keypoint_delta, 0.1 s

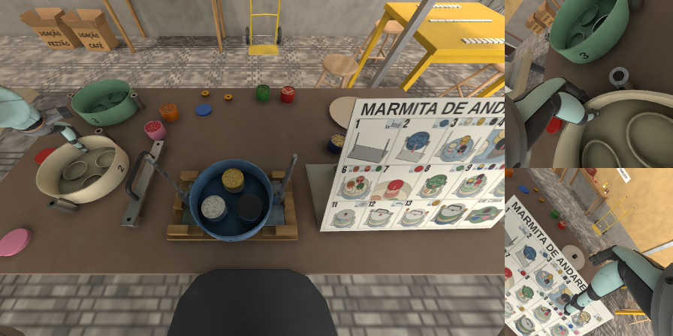R 410 97 180, 0 100 -1, -17 1 99, 81, tips 13 -10 103, 18 89 104, 3 90 105. L -519 420 317, 18 96 -23, 57 -29 -77, 0, tips 13 -33 104, 18 -43 105, 4 -44 105. Base. Head 0 43. Camera 435, 0 86 51, 100 0 0

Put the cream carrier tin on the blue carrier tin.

R501500500499500500499500500t500500500i500500500m500500500 L500496500501500500501500500t504474486i498516492m500510495 B500500500
